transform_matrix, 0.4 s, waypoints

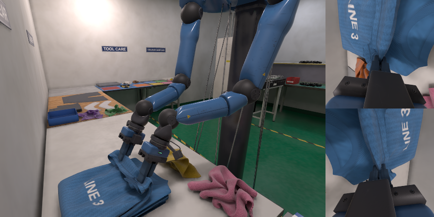R 577 -102 879, 50 0 -86, 86 0 50, 11. L 575 62 879, 51 0 -86, -86 0 -51, 9. Base. Camera 807 483 1278, -58 -76 -29, -80 60 -1
right matrix: -0.004 0.863 0.504 0.577 1.000 0.001 0.005 -0.102 0.003 0.505 -0.863 0.879; gripper: 0.011
left matrix: 0.003 -0.862 0.507 0.575 -1.000 -0.004 0.001 0.062 0.001 -0.507 -0.862 0.879; gripper: 0.009
base: 0.000 0.000 0.000

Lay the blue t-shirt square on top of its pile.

right matrix: -0.003 0.876 0.482 0.572 1.000 0.001 0.005 -0.102 0.004 0.482 -0.876 0.877; gripper: 0.009
left matrix: 0.003 -0.875 0.485 0.571 -1.000 -0.003 0.001 0.063 0.001 -0.485 -0.875 0.877; gripper: 0.007
